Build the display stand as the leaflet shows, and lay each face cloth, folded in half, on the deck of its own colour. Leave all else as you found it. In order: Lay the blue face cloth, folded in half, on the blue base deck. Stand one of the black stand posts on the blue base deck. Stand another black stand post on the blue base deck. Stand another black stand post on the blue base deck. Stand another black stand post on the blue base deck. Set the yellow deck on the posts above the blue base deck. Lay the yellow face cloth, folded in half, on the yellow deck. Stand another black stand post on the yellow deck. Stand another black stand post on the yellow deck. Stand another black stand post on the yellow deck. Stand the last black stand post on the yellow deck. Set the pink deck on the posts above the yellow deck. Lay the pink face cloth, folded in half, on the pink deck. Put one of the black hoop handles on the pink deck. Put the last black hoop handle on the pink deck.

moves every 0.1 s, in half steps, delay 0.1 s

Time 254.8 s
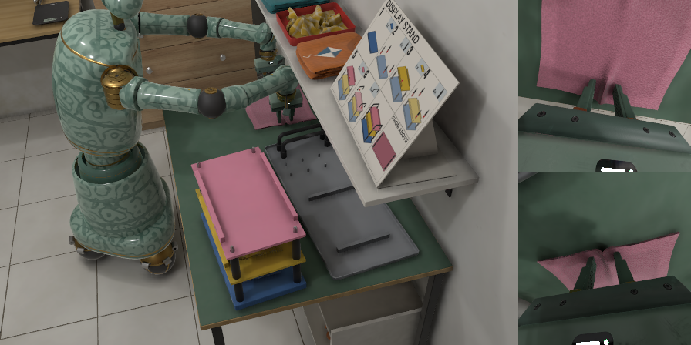C542 R500808657495597523402500479033e444747603 L489809705505597475402499478032e420755748

hold
hold
R500504498500500500497 L500502500500500500495
hold
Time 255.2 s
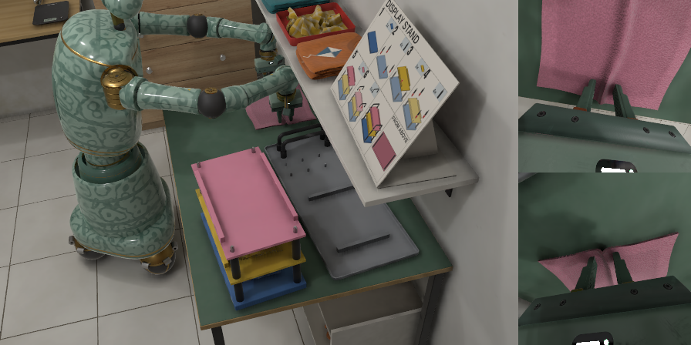C542 R500808657495597523402500479030e444747603 L489809705505597475402499478032e420755748

hold
R500504500500500500496 L498502500500500500496
hold
R498504498500500500497 L500502500500500500497
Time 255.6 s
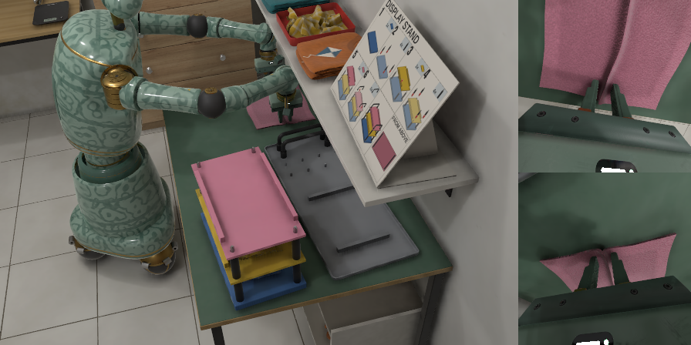C542 R500808657495597524402500478024e444747603 L489809705505597474402499478024e420756748

hold
hold
R500504500500500502497 L500502500502502500497
hold
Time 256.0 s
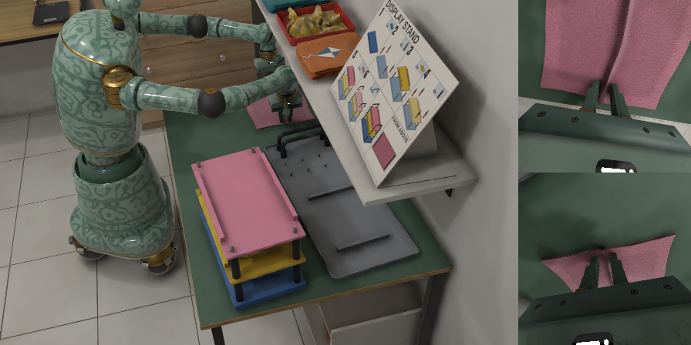C542 R500808657495597524402500478021e444747603 L489809705505597474402499478021e420756748

L498502500500500500500
hold
R498504498500500500496 L500504500500500500496
hold
